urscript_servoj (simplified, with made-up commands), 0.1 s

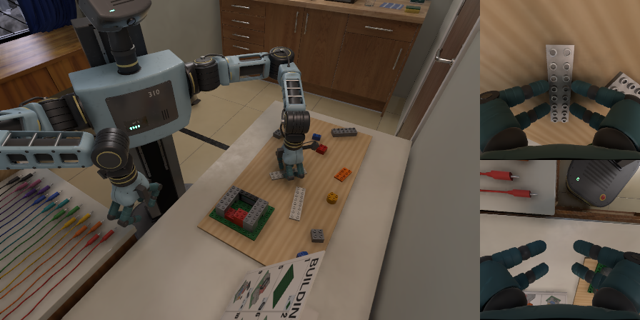R joints 125 43 -114 121 -68 79 130, 385 -132 877, 0 0 -100, -50 87 0, 32, tips 19 -24 109, 19 24 109, -19 24 109, -19 -24 109. L joints 98 78 -105 113 -91 82 15, 421 350 771, 0 0 -100, 94 -34 0, 26, tips 19 21 109, 19 -21 109, -19 -21 109, -19 21 109. Torso joints 542. Base. Camera 870 -124 1451, -61 38 -69, 54 84 -2
right: servoj([2.1845, 0.7583, -1.9934, 2.1079, -1.1842, 1.3777, 2.2630])
right: rq_move(182)
right: set_thumb([0.019, -0.024, 0.109])
right: set_index([0.019, 0.024, 0.109])
right: set_middle([-0.019, 0.024, 0.109])
right: set_ring([-0.019, -0.024, 0.109])
left: servoj([1.7054, 1.3575, -1.8372, 1.9645, -1.5941, 1.4335, 0.2557])
left: rq_move(195)
left: set_thumb([0.019, 0.021, 0.109])
left: set_index([0.019, -0.021, 0.109])
left: set_middle([-0.019, -0.021, 0.109])
left: set_ring([-0.019, 0.021, 0.109])
set_torso([0.542])
set_base([0.000, 0.000, 0.0000])

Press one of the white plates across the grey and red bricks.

right: servoj([2.1861, 0.7575, -1.9943, 2.1075, -1.1831, 1.3776, 2.2626])
right: rq_move(181)
left: servoj([1.7168, 1.3537, -1.8719, 1.9623, -1.6004, 1.4096, 0.2570])
left: rq_move(213)
left: set_thumb([0.019, 0.016, 0.109])
left: set_index([0.019, -0.016, 0.109])
left: set_middle([-0.019, -0.016, 0.109])
left: set_ring([-0.019, 0.016, 0.109])
set_base([0.000, 0.000, -0.0001])
